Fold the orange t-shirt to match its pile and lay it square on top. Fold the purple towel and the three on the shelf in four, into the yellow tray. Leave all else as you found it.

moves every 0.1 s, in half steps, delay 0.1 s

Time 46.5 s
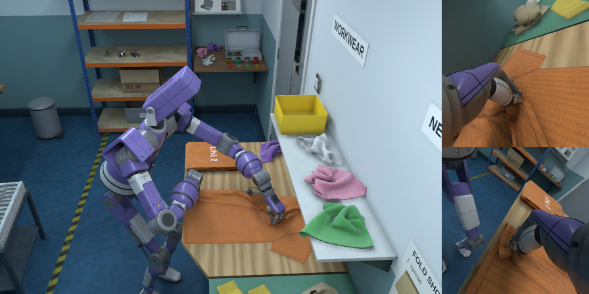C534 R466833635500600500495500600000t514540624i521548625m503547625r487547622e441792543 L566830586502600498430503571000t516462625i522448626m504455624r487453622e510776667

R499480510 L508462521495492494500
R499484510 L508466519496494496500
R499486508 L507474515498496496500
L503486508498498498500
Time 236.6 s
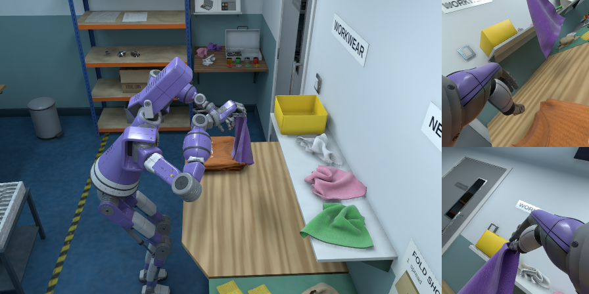C534 R523712632573553543546415527000t515539625i522554627m504553627r488547621e468742537 L509785718542586472428550548041t516481625i521426626m504425625r487425621e407734771

B486466496
B487468497
B488471497
B490473497
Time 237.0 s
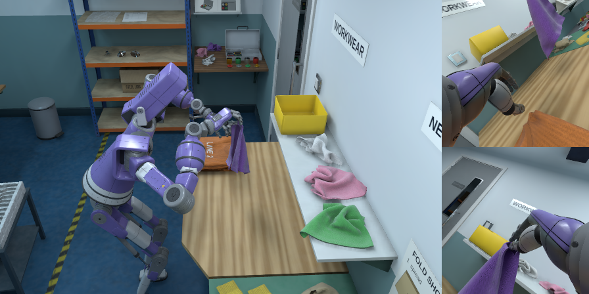C534 R519712616573553543546415527000t515539625i522554627m504553627r488547621e462742522 L505784701541587472429550549041t516481625i521426626m504425625r487425621e404734756

B491476498
B492480498
B493484498
B495488499
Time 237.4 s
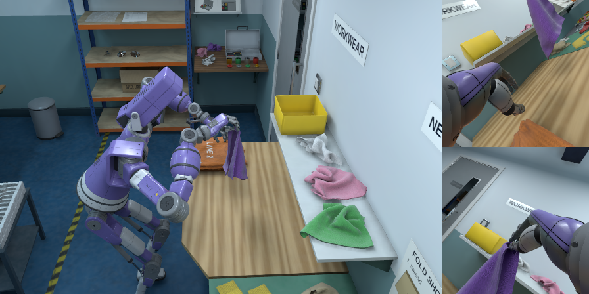C534 R515712604573553542546415526000t515539625i522554627m504553627r488547621e458742511 L502784690541587472429550550041t516481625i521426626m504425625r487425621e401734745

B497492500
hold
hold
hold
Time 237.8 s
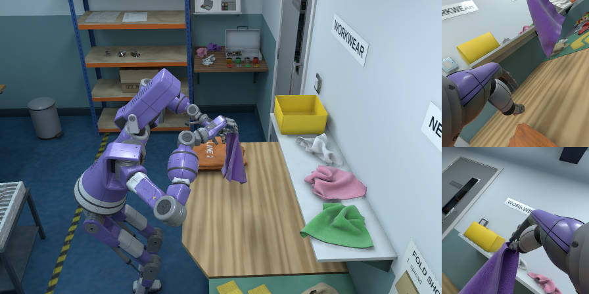C534 R514712600574553542546415526000t515539625i522554627m504553627r488547621e457742507 L501784686541587471429550550041t516481625i521426626m504425625r487425621e400734742

L500500500
hold
hold
hold
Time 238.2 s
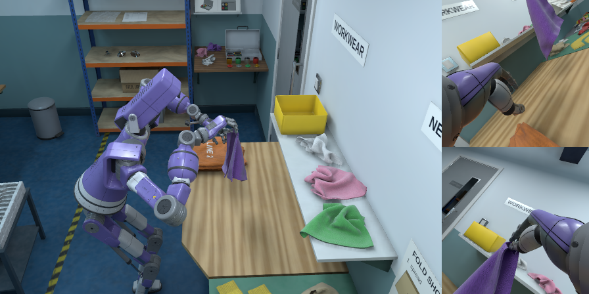C534 R514712601574553542546415526000t515539625i522554627m504553627r488547621e457742507 L501784686541587471429550550041t516481625i521426626m504425625r487425621e400734742

hold
hold
E500491
E500478
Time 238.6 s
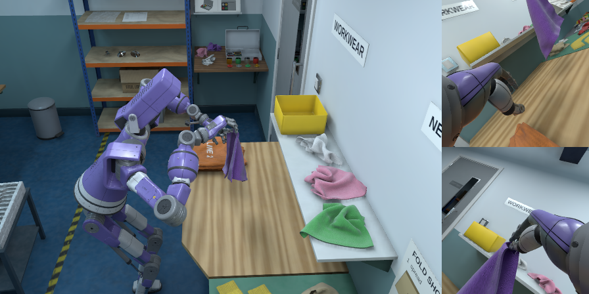C534 R514712601574553542546415526000t515539625i522554627m504553627r488547621e457742507 L501784686541586471429550550041t516481625i521426626m504425625r487425621e400734742

E500469
E500475
hold
hold
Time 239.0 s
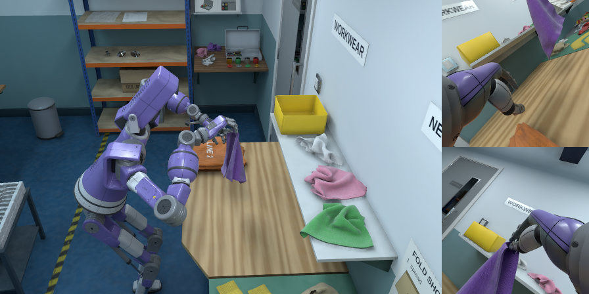C534 R514712601574553542546415526000t515539625i522554627m504553627r488547621e457742507 L501784686541586471429550550041t516481625i521426626m504425625r487425621e400734742

hold
hold
hold
hold
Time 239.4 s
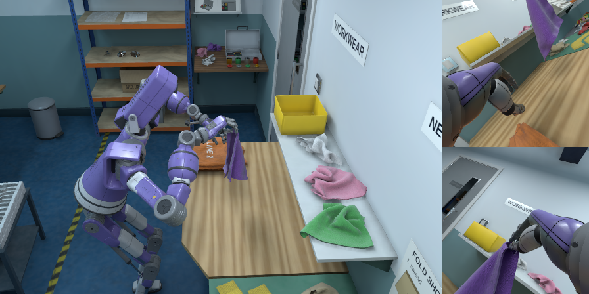C534 R514712601574553542546415526000t515539625i522554627m504553627r488547621e457742507 L501784686541586471429550550041t516481625i521426626m504425625r487425621e400734742

hold
hold
hold
hold
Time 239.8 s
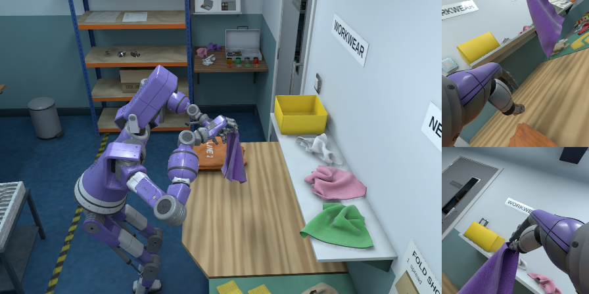C534 R514712601574553542546415526000t515539625i522554627m504553627r488547621e457742507 L501784686541586471429550550041t516481625i521426626m504425625r487425621e400734742

hold
hold
hold
hold
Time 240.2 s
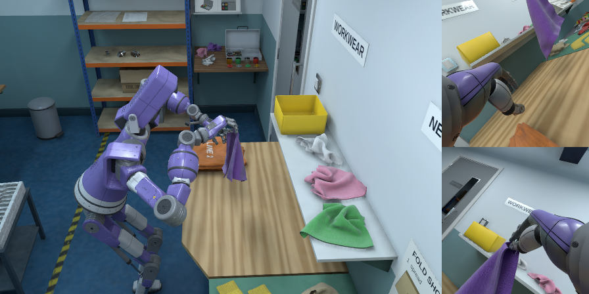C534 R514712601574553542546415526000t515539625i522554627m504553627r488547621e457742507 L501784686541586471429550550041t516481625i521426626m504425625r487425621e400734742

hold
hold
hold
hold
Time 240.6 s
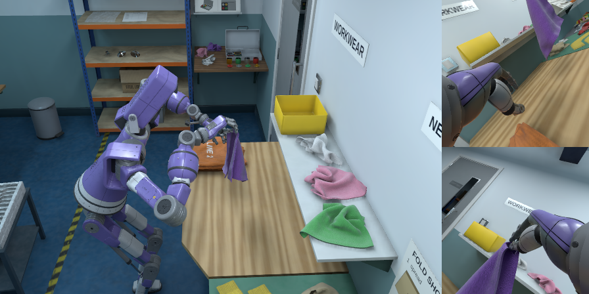C534 R514712601574553542546415526000t515539625i522554627m504553627r488547621e457742507 L501784686541586471429550550041t516481625i521426626m504425625r487425621e400734742

hold
hold
hold
hold
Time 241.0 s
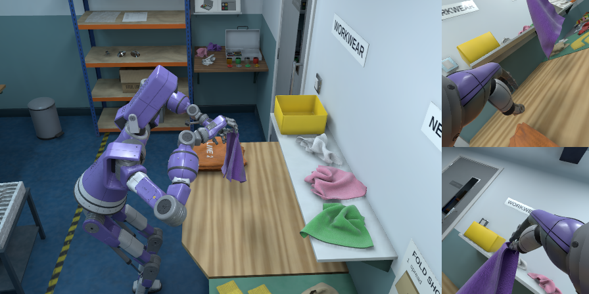C534 R514712601574553542546415526000t515539625i522554627m504553627r488547621e457742507 L501784686541586471429550550041t516481625i521426626m504425625r487425621e400734742

hold
hold
hold
hold
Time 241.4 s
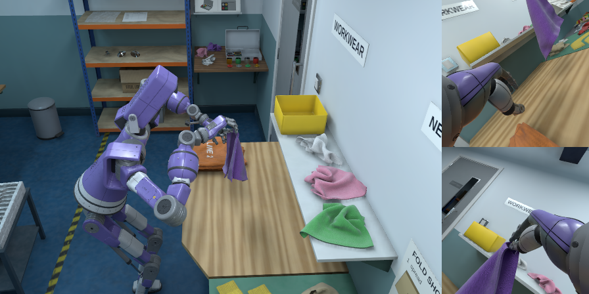C534 R514712601574553542546415526000t515539625i522554627m504553627r488547621e457742507 L501784686541586471429550550041t516481625i521426626m504425625r487425621e400734742

hold
hold
hold
hold
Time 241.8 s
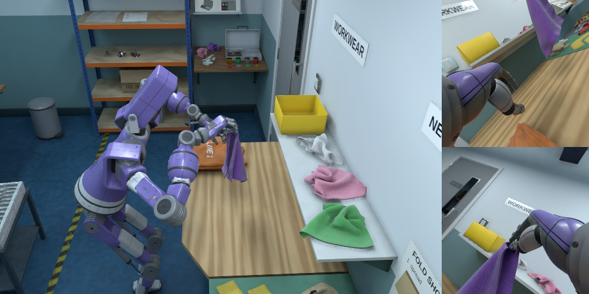C534 R514712601574553542546415526000t515539625i522554627m504553627r488547621e457742507 L501784686541586471429550550041t516481625i521426626m504425625r487425621e400734742

hold
hold
hold
hold
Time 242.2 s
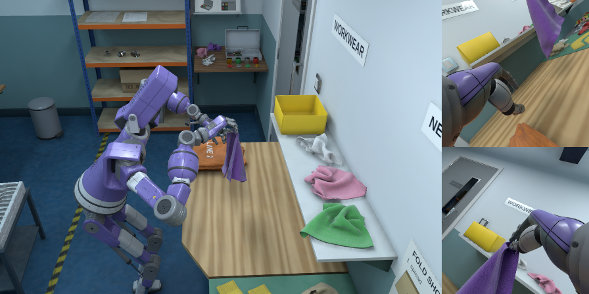C534 R514712601574553542546415526000t515539625i522554627m504553627r488547621e457742507 L501784686541586471429550550041t516481625i521426626m504425625r487425621e400734742

hold
hold
hold
R500500498
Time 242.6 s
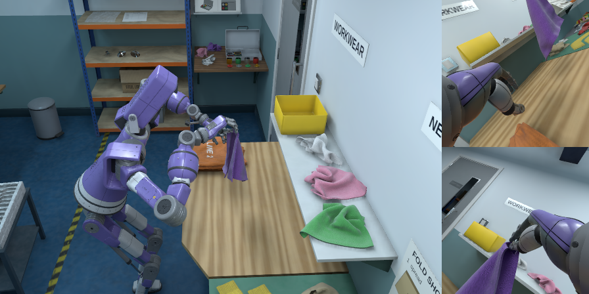C534 R514712601574553542546415526000t515539625i522554627m504553627r488547621e457742507 L501784686541586471429550550041t516481625i521426626m504425625r487425621e400734742

R505500486500498500500
R511500473500494500500 L500500502
R516500463500494500500 L498500502
R516502461500492500500 L498500504
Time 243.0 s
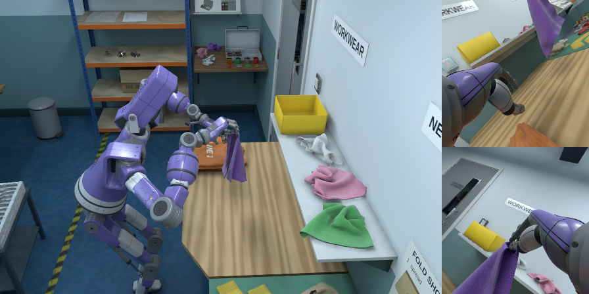C534 R515712597573553544546415527000t515539625i522554627m504553627r488547621e454742505 L501784687541586471429550550041t516481625i521426626m504425625r487425621e400734742

R516502459500492502500
R518502457500492502500 L500500504
R518504453498490500500 L498500504
R519506451498490500500 L498500504
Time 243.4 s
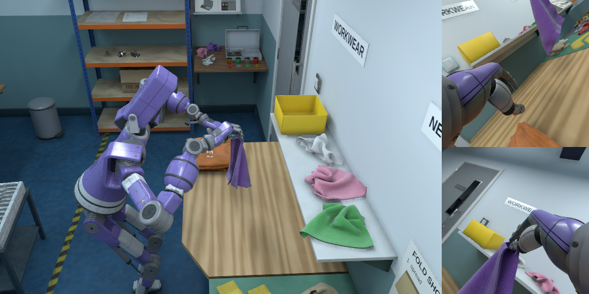C534 R519713589569554548545416530000t515539625i522554627m504553627r488547621e445742499 L501784687541586471429550550041t516481625i521426626m504425625r487425621e400734742

R521506449500490502500 L498500504
R521508449500490502500 L498500504
R521508447498488502500 L498500506
R523510443498488500500 L498500506
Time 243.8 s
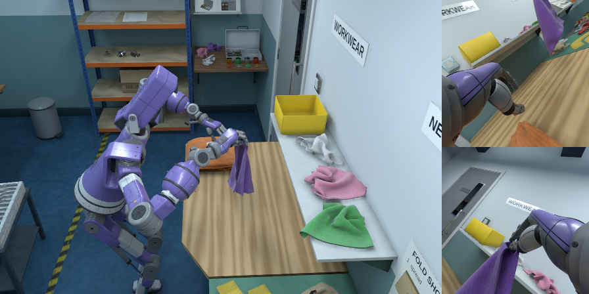C534 R522714580566555552543416534000t515539625i522554627m504553627r488547621e437740495 L501784688541586471429550550041t516481625i521426626m504425625r487425621e399734742

R523510443500488500500 L498500506
R523514443500488502500
R523514441498486502500 L498500506
R521516443498486500500 L498500506
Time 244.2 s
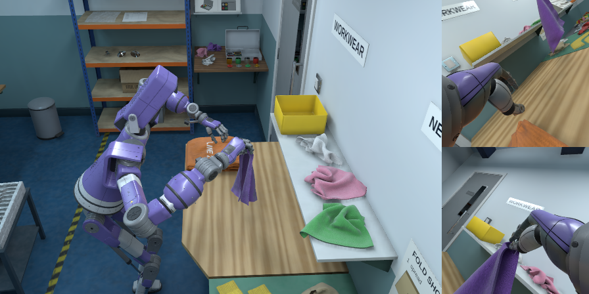C534 R527717566560556557541417538000t516539625i522554627m504553627r488547621e433740493 L500784689541586471429550550041t516481625i521426626m504425625r487425621e398734742

R521516445500484500500 L498500506
R519518445500484500500e516516507 L498500506
R519518443498484502500e516510507 L498500508
R519520443498486502500 L498500508
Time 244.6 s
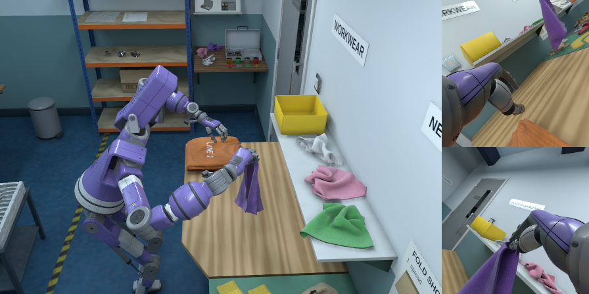C534 R531720555553556563536417543000t516540625i522554627m504553627r488547621e435745494 L500784691541586471429550550041t516481625i521426626m504425625r487425621e398733741

R519524445498486502500 L498502506
R519528443498486502500 L498500506
R519534441496488502500e537520520 L498500508
R519540439496488502500 L498500508
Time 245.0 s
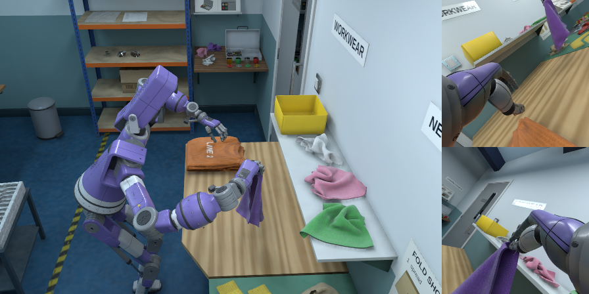C534 R535725543546558568533418548000t516540625i522554627m504553627r488547621e440747497 L499784692541586471429550550041t516481625i521426626m504425625r487425621e397733741

R519544441496488502500 L498500508
R517546445496488502500 L498500506
R514550457496486502500 L496500506
R512552467496486504500 L496502508
